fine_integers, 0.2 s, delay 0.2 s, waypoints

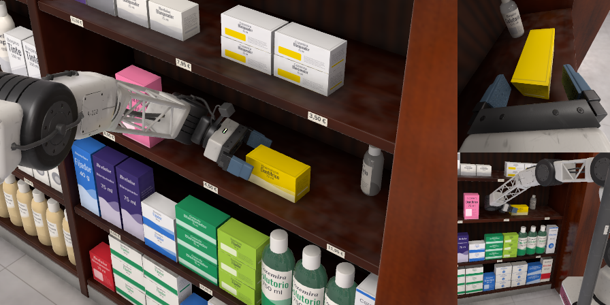R 972 377 50, 44 -84 -31, -88 -47 0, 94. Camera 120 -687 1036, 48 66 -58, 80 -60 -2
97244,37689,4977,18346,-11066,13357,9399

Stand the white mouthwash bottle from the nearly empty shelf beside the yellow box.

96861,38238,7044,20400,-8567,15054,9399
